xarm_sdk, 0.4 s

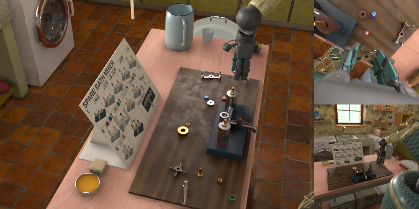R 570 -271 1003, 1 0 -100, 7 -100 0, 47. Base. Camera 797 1007 1925, 6 -75 -65, -100 -7 0
arm.set_servo_cartesian([570.1, -270.6, 1002.9, 179.8, -0.3, 4.3])
arm.set_gripper_position(358)
base.move(0.0, 0.0, 0.0)

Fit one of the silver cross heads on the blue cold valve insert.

arm.set_servo_cartesian([591.9, -200.5, 1050.5, 179.9, 0.0, 22.1])
arm.set_gripper_position(285)
base.move(0.1, 0.0, 0.0)
